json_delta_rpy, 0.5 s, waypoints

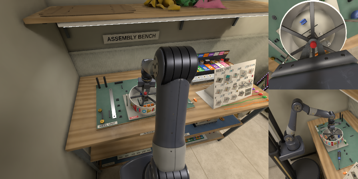R 525 -77 132, 0 0 -100, -26 -97 0, 25. Base. Camera 21 133 688, 69 -18 -70, -25 -97 0

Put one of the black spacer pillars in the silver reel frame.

{"arm": {"position": {"x": 2.1, "y": 2.2, "z": 22.9}, "rotation": {"roll": 0.3, "pitch": -0.5, "yaw": 0.0}, "grip": 0.28}, "base": {"forward": -0.1, "left": -0.1, "turn_left": 0.0}}
